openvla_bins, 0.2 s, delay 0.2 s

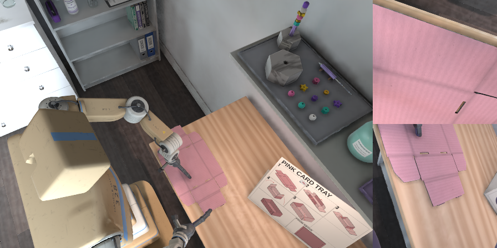R 26 389 1140, 32 -32 89, 86 -29 -41, 126, tips 0 -85 140, 0 85 140. L -63 211 1360, 5 38 92, -76 -58 28, 126, tips 0 102 126, 0 -105 126. Base. Camera 2058, 3 -47 -88

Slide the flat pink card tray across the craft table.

128 128 128 128 128 128 255 128 128 128 128 128 128 127 123 117 126 127 127 255 128 128 128 128 129 129 128 128 128
